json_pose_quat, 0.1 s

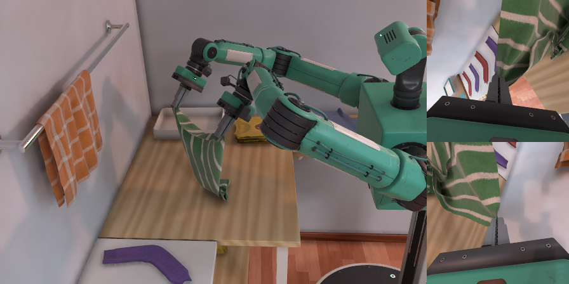R 755 -167 1114, 47 45 -76, 59 48 65, 2. L 590 36 1114, 54 37 -76, -59 -48 -65, 2. Base. Camera 458 1233 1807, 11 -85 -51, -99 -9 -6
{"right": {"position": [0.755, -0.167, 1.114], "rotation": [0.126, 0.398, 0.850, 0.322], "gripper": 0.002}, "left": {"position": [0.590, 0.036, 1.114], "rotation": [0.305, -0.842, 0.411, -0.171], "gripper": 0.002}, "base": [0.000, 0.000, 0.000]}

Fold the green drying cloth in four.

{"right": {"position": [0.765, -0.160, 1.148], "rotation": [0.159, 0.392, 0.827, 0.370], "gripper": 0.001}, "left": {"position": [0.598, 0.045, 1.148], "rotation": [0.361, -0.823, 0.395, -0.191]}}
